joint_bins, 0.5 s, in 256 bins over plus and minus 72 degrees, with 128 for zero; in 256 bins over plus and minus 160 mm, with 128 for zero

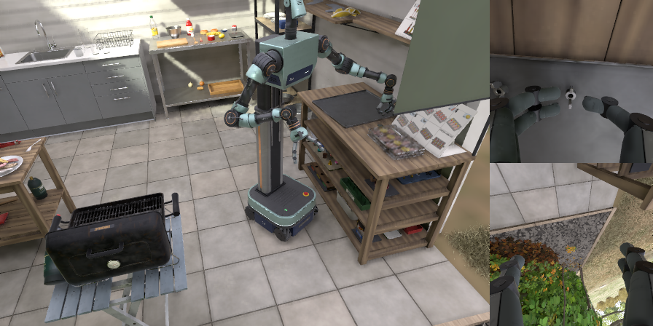R joints -19 33 136 19 -78 -33, 429 -298 961, 57 0 -82, 46 83 32, 126, tips 0 -75 146, 12 74 147, -12 74 147. L joints 4 52 64 54 -79 45, 392 624 824, 0 0 -100, -41 -91 0, 26, tips 0 22 129, 12 -21 131, -12 -21 131. Torso joints 784. Base. Camera 1194 -1398 1870, -61 54 -58, 69 72 -6

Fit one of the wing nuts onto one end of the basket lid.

128 128 128 128 128 128 255 128 128 128 128 128 128 128 128 128 131 124 122 124 131 124 53 128 128 128 128 128 128 128 128 128 128 128 128 128
